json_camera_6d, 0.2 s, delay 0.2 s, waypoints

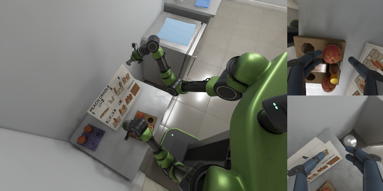R -67 -234 937, -27 13 95, 86 -41 30, 51, tips 0 -35 145, 12 34 146, -12 33 146. L -82 245 932, 3 43 90, -94 -30 18, 67, tips 0 43 145, 12 -41 146, -12 -41 147. Base. Camera 1036, -4 -44 -90
{"right": {"position": [-0.067, -0.234, 0.937], "rotation": [-0.433, -0.901, 0.000, 0.861, -0.414, 0.297], "gripper": 0.051, "thumb": [0.000, -0.035, 0.145], "index": [0.012, 0.034, 0.146], "middle": [-0.012, 0.033, 0.146]}, "left": {"position": [-0.082, 0.245, 0.932], "rotation": [-0.344, 0.853, -0.393, -0.939, -0.297, 0.177], "gripper": 0.067, "thumb": [0.000, 0.043, 0.145], "index": [0.012, -0.041, 0.146], "middle": [-0.012, -0.041, 0.147]}, "base": [0.000, 0.000, 0.000]}

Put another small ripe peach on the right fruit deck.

{"right": {"position": [-0.067, -0.236, 0.938], "rotation": [-0.431, -0.902, -0.001, 0.862, -0.413, 0.293], "gripper": 0.052, "thumb": [0.000, -0.035, 0.145], "index": [0.012, 0.034, 0.146], "middle": [-0.012, 0.033, 0.146]}, "left": {"position": [-0.182, 0.237, 0.910], "rotation": [-0.137, 0.928, -0.347, -0.991, -0.125, 0.057], "gripper": 0.067, "thumb": [0.000, 0.043, 0.145], "index": [0.012, -0.042, 0.146], "middle": [-0.012, -0.041, 0.147]}, "base": [0.000, 0.000, -0.001]}
